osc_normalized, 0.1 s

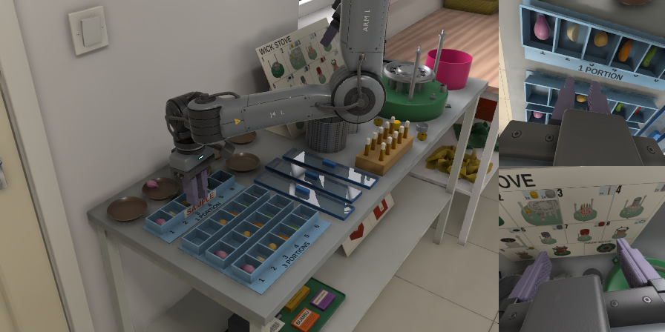R 349 -277 255, 48 -7 -87, 8 -99 12, 94. L 300 405 71, -6 -1 -100, 6 -100 0, 22. Base. Camera -356 1075 739, 51 -67 -53, -80 -60 0

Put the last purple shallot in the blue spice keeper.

[0.000, 0.000, 0.000, 0.000, 0.000, 0.000, -1.00, 0.179, -0.030, 0.000, 0.004, 0.006, 0.006, 0.53, 0.000, 0.000, 0.000]
